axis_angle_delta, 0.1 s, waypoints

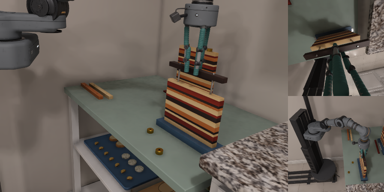R 670 -176 254, 0 0 -100, 78 -63 0, 32. Base. Camera 312 -924 442, 24 91 -34, 97 -23 5

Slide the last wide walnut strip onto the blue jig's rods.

position: 0.0 0.0 -0.6; rotation: -0.11 0.50 0.86 0.5; gripper: 2.4
base: 0.0 0.0 0.0
